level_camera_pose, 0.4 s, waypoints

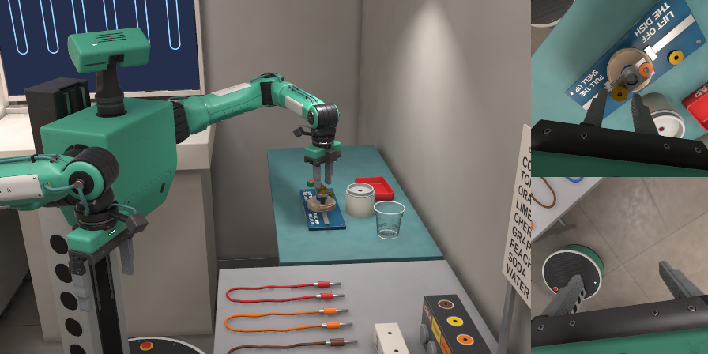R -287 557 877, 0 100 0, -38 0 -92, 110. L 156 706 1661, 0 100 0, 76 0 64, 35. Base. Camera 812, -1 38 92, 100 2 0
R428639469500600500462500408110 L539677665500600500576500564035 B500500500

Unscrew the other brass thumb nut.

L539681665500600500579500561035
